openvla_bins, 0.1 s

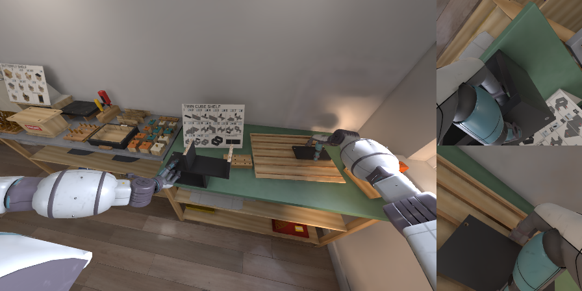R 624 36 971, 1 71 71, 7 -71 70, 115, tips 22 -11 153, 29 121 156, 6 127 154. L -220 105 776, 40 -65 65, 0 -70 -71, 10, tips 22 -35 155, 29 -65 154, 6 -66 153. Base. Camera 757, 0 -71 -71

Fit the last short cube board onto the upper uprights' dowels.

128 130 130 128 128 128 248 128 128 128 129 129 128 128 128 128 128 128 128 128 128 128 0 128 128 128 128 128 128 128 128 128 128 128 128
